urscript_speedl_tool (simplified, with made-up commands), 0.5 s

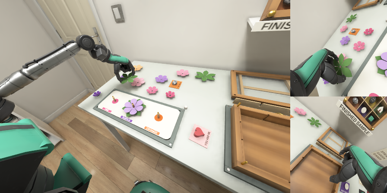R 368 194 110, 0 100 0, 51 0 86, 57, tips 15 -2 124, 15 96 125, 6 43 74, -10 40 66, -22 39 59. L -136 264 438, 1 100 0, -81 0 -58, 37, tips 15 -11 125, 15 -84 125, 6 -43 69, -10 -41 61, -22 -40 55. Base. Head 31 30. Camera 1164, -10 69 72, 99 15 0

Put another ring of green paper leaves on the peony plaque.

right: speedl(in_tool([0.000, 0.000, 0.000, 0.00, 0.00, 0.00]), a=5)
right: rq_move(103)
right: set_thumb([0.000, 0.000, 0.000])
right: set_index([0.000, 0.000, 0.000])
right: set_middle([0.000, 0.000, 0.000])
right: set_ring([0.000, 0.000, 0.000])
right: set_little([0.000, 0.000, 0.000])
left: speedl(in_tool([0.017, 0.141, -0.004, 0.01, -0.02, 0.14]), a=5)
left: rq_move(195)
left: set_thumb([0.000, 0.000, 0.000])
left: set_index([0.000, 0.000, 0.000])
left: set_middle([0.000, 0.000, 0.000])
left: set_ring([0.000, 0.000, 0.000])
left: set_little([0.000, 0.000, 0.000])
set_base([0.000, 0.000, 0.000])
set_head([0.00, 0.00])
